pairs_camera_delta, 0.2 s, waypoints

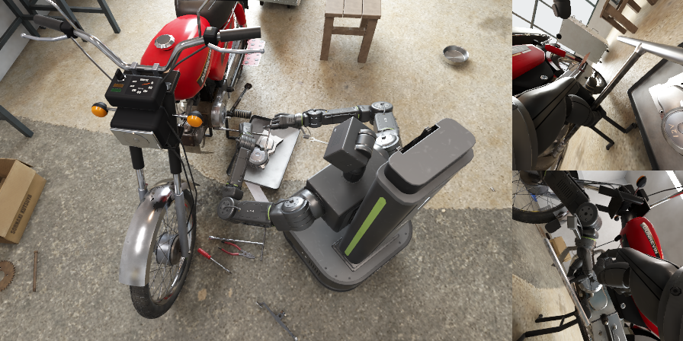R 72 -209 1508, -75 7 66, -66 2 -75, 0, tips 28 66 79, 24 92 102, 5 34 54, -8 31 50, -18 31 46. L -47 -183 1576, -17 13 98, -14 98 -15, 0, tips 7 -38 102, 15 -34 102, 5 -38 52, -9 -37 47, -19 -36 42. Base. Camera 1551, -7 -47 -88

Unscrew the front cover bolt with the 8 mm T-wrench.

R: position x=+0 y=+0 z=+0 thumb thumb_x=+0 thumb_y=+0 thumb_z=+0 index index_x=+0 index_y=+0 index_z=+0 middle middle_x=+0 middle_y=+0 middle_z=+0 ring ring_x=+0 ring_y=+0 ring_z=+0 little little_x=+0 little_y=+0 little_z=+0 | L: position x=+0 y=+0 z=-1 rotation rx=-0.1 ry=+0.0 rz=+0.0 grip=+1 thumb thumb_x=+8 thumb_y=-6 thumb_z=-1 index index_x=+1 index_y=+4 index_z=-2 middle middle_x=+0 middle_y=+0 middle_z=+0 ring ring_x=+0 ring_y=+0 ring_z=-1 little little_x=+0 little_y=+0 little_z=+0 | base forward=+0 left=+0 turn_left=+0.0
